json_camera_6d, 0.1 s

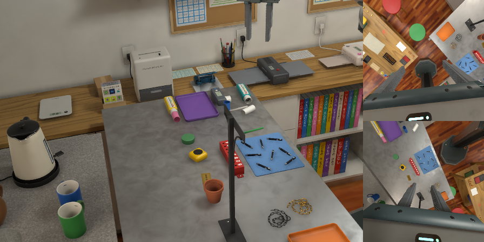R 247 -272 1457, 7 85 53, 92 14 -36, 50. L 694 -123 1127, 7 85 53, -92 -14 36, 128. Camera 1996, -7 -85 -53
{"right": {"position": [0.247, -0.272, 1.457], "rotation": [0.378, -0.513, 0.771, 0.923, 0.142, -0.358], "gripper": 0.050}, "left": {"position": [0.694, -0.123, 1.127], "rotation": [-0.377, 0.513, -0.771, -0.923, -0.142, 0.356], "gripper": 0.128}}

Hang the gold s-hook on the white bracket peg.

{"right": {"position": [0.261, -0.235, 1.458], "rotation": [0.386, -0.512, 0.767, 0.919, 0.146, -0.365], "gripper": 0.028}, "left": {"position": [0.695, -0.123, 1.127], "rotation": [-0.377, 0.512, -0.772, -0.924, -0.143, 0.356], "gripper": 0.128}}
